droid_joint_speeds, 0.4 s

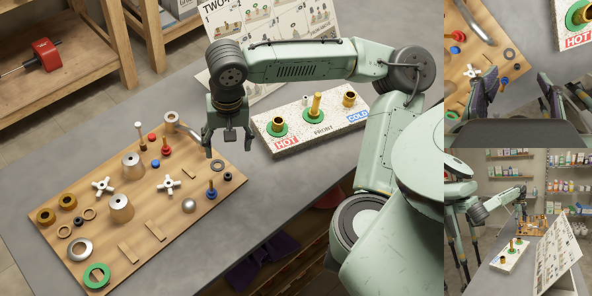R joints 73 115 -64 119 124 -99 99, 580 -32 121, 0 -1 -100, -71 -71 1, 74. Torso joints 580. Base. Camera 172 435 943, 40 -44 -80, -75 -66 -1

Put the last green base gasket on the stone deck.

[-0.74, -0.05, -0.10, -0.06, -0.10, 0.02, 0.63, 0.38, 0.004, 0.000, 0.000, 0.000]
